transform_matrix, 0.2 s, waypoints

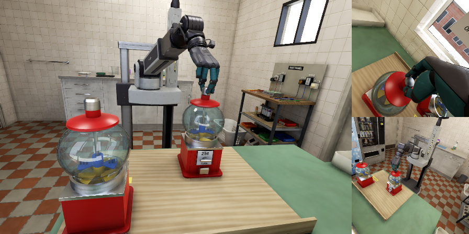R 679 187 314, -2 1 -100, 96 27 -1, 23, tips 14 28 122, 25 66 123, 6 67 123, -8 28 69, -16 30 59. Base. Camera 1234 -17 401, -93 17 -32, 16 98 6
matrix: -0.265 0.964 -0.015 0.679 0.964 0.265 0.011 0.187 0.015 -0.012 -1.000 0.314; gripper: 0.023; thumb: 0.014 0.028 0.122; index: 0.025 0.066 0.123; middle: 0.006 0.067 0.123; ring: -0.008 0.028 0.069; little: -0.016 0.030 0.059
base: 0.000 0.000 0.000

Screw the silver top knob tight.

matrix: 0.184 0.983 -0.007 0.678 0.983 -0.184 0.007 0.187 0.006 -0.009 -1.000 0.313; gripper: 0.009; thumb: 0.018 0.046 0.115; index: 0.022 0.052 0.120; middle: 0.006 0.057 0.119; ring: -0.008 0.028 0.066; little: -0.016 0.031 0.058
base: 0.000 0.001 0.000
